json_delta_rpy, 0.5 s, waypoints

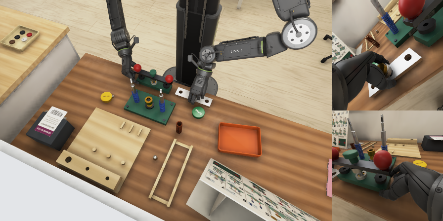R 360 -113 25, 0 68 -74, 100 0 0, 22, tips 12 16 104, 12 64 105, 5 37 53, -8 36 47, -18 35 43. L 350 154 12, 0 0 -100, -100 1 0, 36, tips 12 -16 104, 20 -65 105, 5 -65 105, -9 -34 53, -17 -33 48. Base. Camera 850 268 798, -43 -22 -87, -41 91 -3

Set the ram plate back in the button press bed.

{"right": {"position": {"x": -0.5, "y": -0.4, "z": 0.0}, "rotation": {"roll": 0.0, "pitch": 0.4, "yaw": 0.1}, "grip": 0.08, "thumb": {"thumb_x": 4.6, "thumb_y": 37.7, "thumb_z": -15.9}, "index": {"index_x": 6.0, "index_y": -37.5, "index_z": -16.0}, "middle": {"middle_x": 0.0, "middle_y": 0.1, "middle_z": 0.0}, "ring": {"ring_x": -0.1, "ring_y": -0.7, "ring_z": -0.4}, "little": {"little_x": 0.3, "little_y": 0.0, "little_z": 0.0}}, "left": {"position": {"x": 0.7, "y": 0.2, "z": 65.5}, "rotation": {"roll": 0.0, "pitch": -0.1, "yaw": 0.0}, "grip": 0.27, "thumb": {"thumb_x": 4.1, "thumb_y": -36.0, "thumb_z": -14.1}, "index": {"index_x": -2.0, "index_y": 21.9, "index_z": -6.0}, "middle": {"middle_x": -0.8, "middle_y": 18.9, "middle_z": -6.0}, "ring": {"ring_x": 0.1, "ring_y": 0.1, "ring_z": -3.4}, "little": {"little_x": 0.2, "little_y": -0.2, "little_z": -3.0}}, "base": {"forward": 0.3, "left": 0.5, "turn_left": 0.0}}
